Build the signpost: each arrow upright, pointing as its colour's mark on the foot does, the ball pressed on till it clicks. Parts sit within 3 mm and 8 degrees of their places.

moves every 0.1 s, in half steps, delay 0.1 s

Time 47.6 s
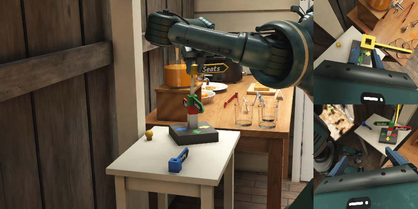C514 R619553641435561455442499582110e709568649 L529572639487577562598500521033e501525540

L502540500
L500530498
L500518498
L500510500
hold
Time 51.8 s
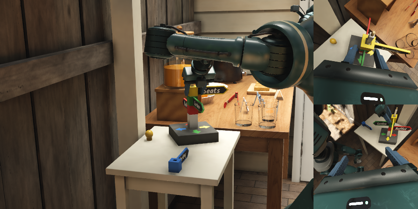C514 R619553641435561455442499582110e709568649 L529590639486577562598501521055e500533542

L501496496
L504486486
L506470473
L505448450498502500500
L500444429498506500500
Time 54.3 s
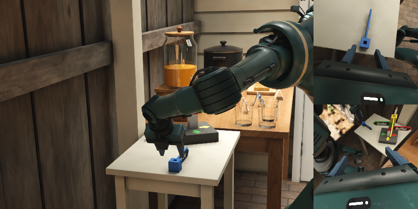C514 R619553641435561455442499582110e709568649 L506621555521581555593500464055e528551462

hold
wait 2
L499512508500498500500e487488508
L502528516e471482522
L507544525e455474536
L510550530e447472545
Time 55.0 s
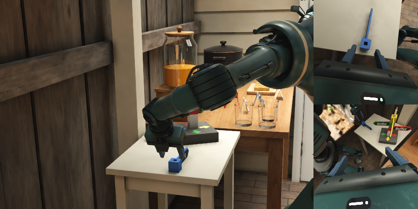C514 R619553641435561455442499582110e709568649 L506625557520581555594500465055e522547467

L510542528e456482542
L507528519502500498500e472492530
L505514511
L502506502500498500500
hold
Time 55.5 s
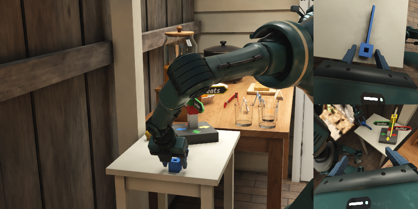C514 R619553641435561455442499582110e709568649 L508633562521580556594500465055e515545474

hold
L500498500500500500460
L500500500500500500460
L500500500500500500460
L500500500500500500460
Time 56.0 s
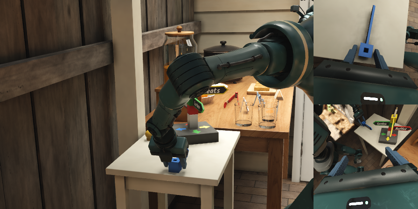C514 R619553641435561455442499582110e709568649 L508633562520581556594500466040e515545474

L500500500500500500464
hold
L500496500
L500482502
L501462508500496500500
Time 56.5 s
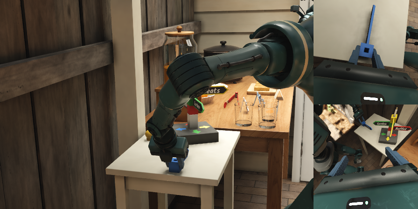C514 R619553641435561455442499582110e709568649 L508632562520581556594500466033e516545473

L503436525500486500500
L505416539500476500500
L509412552500468500500
L510420558500462500500
L511428564500460500500
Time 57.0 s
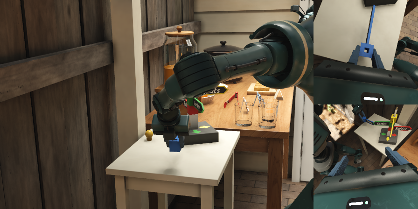C514 R619553641435561455442499582110e709568649 L509614571509581558599500484033e518544471

L511434566500460500500
L511438564500460498500
L511440564502458498500
L513442562502460500500
L515442565500460500500
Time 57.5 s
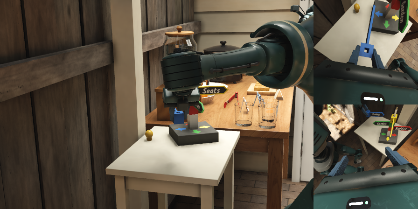C514 R619553641435561455442499582110e709568649 L512596588487581558598500521033e507543486

L515442565500460498500
L515442565500460498500e462468616
L519440567500460500500e470454627
L521442568500460500500
L523444568500460500500
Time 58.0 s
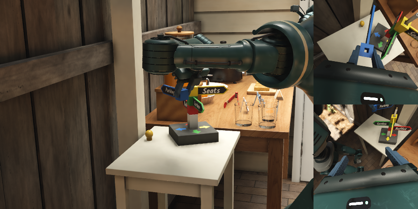C514 R619553641435561455443499582110e709569649 L517580606468581549584501554033e498533517

L523448564500462500500
L524454562500462500500
L524460562500460500500
L526468558500460500500
L527474554500462500500
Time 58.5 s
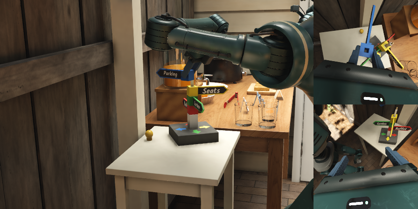C514 R619553641435561455442499582110e709569649 L523567623452581534559501581033e504524548

L523480552502462500500
L522488547500462500500e547480579
L522494545500462500500e556466573
L524498546500462500500e563460567
L524502544500462500500e568462562
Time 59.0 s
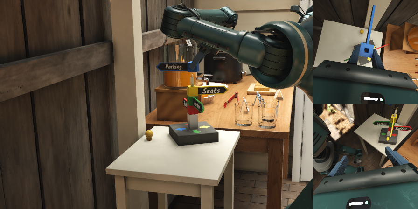C514 R619553641435561455442499582110e709568649 L529563636443581515526500596033e518516570

L521504539500462500500e571470558
L519506537500462500500e567488556
L519508535500466500500e561500551
L518510529500470500500e558500545
L513508522500476502500e548504535
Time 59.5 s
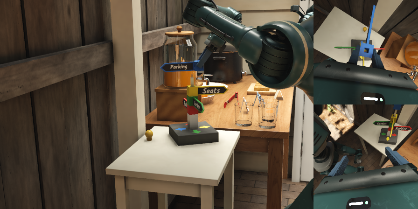C514 R619553641435561455442499582110e709568649 L535565646441581495492500600033e535513584

L510506518500482500500e535508525
L508506513500486500500e530506518
L505504509500492500500
L502500502
hold
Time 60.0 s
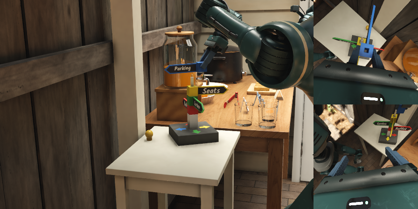C514 R619553641435561455442499582110e709569649 L537566650442581487479500598033e542514588

hold
hold
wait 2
L491498495
L480496487
L469494479
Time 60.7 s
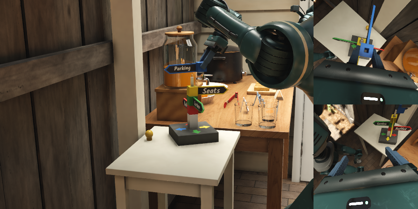C514 R619553641435561455442499582110e709569649 L536566649442581488479500598033e540514586

L465496477500502500500
L467502479
L472508482
L483512490
L495514495
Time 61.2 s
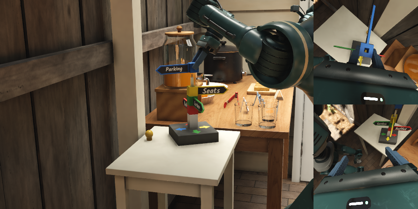C514 R619553641435561455442499582110e709569649 L528566644442581488480500598033e533513581

L498514498
L500510500
L500506500
hold
hold
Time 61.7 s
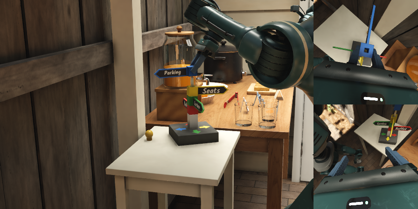C514 R619553641435561455442499582110e709569649 L527569644442581488480500598033e532514581

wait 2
L500502500
L502504498
L502508498
L500510500
L500512500
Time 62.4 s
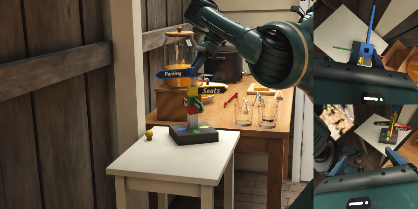C514 R619553641435561455442499582110e709569649 L528570643442581488480500598033e532514582

L500512500
L500512500
L500512500
L500512498
L500510498
